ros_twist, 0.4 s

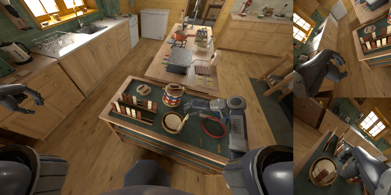R 423 -269 220, 8 23 -97, 45 86 24, 23, tips 15 28 125, 24 66 125, 7 66 125, -10 40 65, -22 40 59. L 313 433 454, 0 0 -100, -100 0 0, 23, tips 15 -28 124, 24 -66 125, 6 -65 125, -10 -40 66, -21 -39 59. Base. Head 0 52. Camera 108 0 772, 62 0 -78, 0 -100 0

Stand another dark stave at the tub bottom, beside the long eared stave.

right_twist: {linear: {x: 0.039, y: 0.237, z: 0.016}, angular: {x: -0.09, y: 0.14, z: -0.88}}
right_gripper: {position: 0.024}
right_thumb: {thumb_x: 0.000, thumb_y: 0.000, thumb_z: 0.000}
right_index: {index_x: 0.000, index_y: 0.000, index_z: 0.000}
right_middle: {middle_x: 0.000, middle_y: 0.000, middle_z: 0.000}
right_ring: {ring_x: 0.000, ring_y: 0.000, ring_z: 0.003}
right_little: {little_x: 0.002, little_y: -0.003, little_z: 0.003}
left_twist: {linear: {x: 0.000, y: 0.002, z: -0.001}, angular: {x: 0.00, y: 0.00, z: 0.00}}
left_gripper: {position: 0.023}
left_thumb: {thumb_x: 0.000, thumb_y: 0.000, thumb_z: 0.000}
left_index: {index_x: 0.000, index_y: 0.000, index_z: 0.000}
left_middle: {middle_x: 0.000, middle_y: 0.000, middle_z: 0.000}
left_ring: {ring_x: 0.000, ring_y: 0.000, ring_z: 0.000}
left_little: {little_x: 0.000, little_y: 0.000, little_z: 0.000}
cmd_vel: {linear: {x: 0.000, y: 0.000}, angular: {z: 0.000}}
head: {pan: 0.00, tilt: 0.00}
